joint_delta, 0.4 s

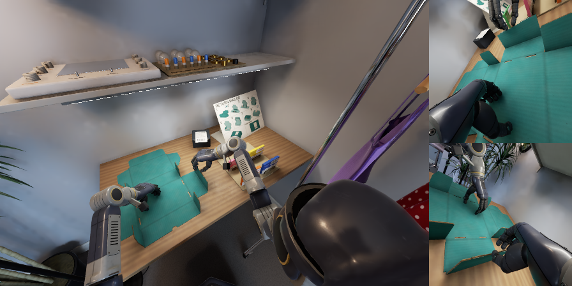R joints 41 32 -27 81 62 -82 -60, 545 -228 88, 18 23 -96, 59 75 29, 14, tips 22 38 121, 21 67 125, 4 67 125, -12 68 122, -28 70 109. L joints -16 29 5 76 20 -75 -40, 545 29 17, 1 1 -100, -65 76 0, 61, tips 15 -11 124, 21 -90 125, 4 -83 125, -12 -86 122, -28 -88 109. Torso joints 581. Base. Camera 101 -46 652, 66 -40 -64, -52 -86 0

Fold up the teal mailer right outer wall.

R521513522447535492438544t494466502i500516500m500515500r500515500l500516500 L501491500484498509492502t500502501i500503501m500499501r500499500l500500500 T499 B500500500
